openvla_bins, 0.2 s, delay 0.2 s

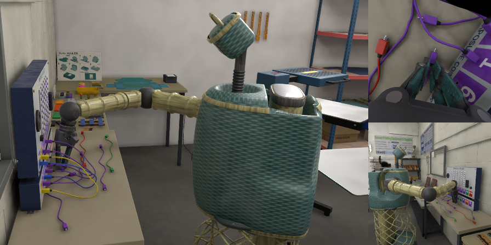R -534 177 1594, -20 97 14, -83 -9 -55, 12. Base. Camera 694, 5 -95 -30

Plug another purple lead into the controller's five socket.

129 112 123 128 128 128 0 128 128 128
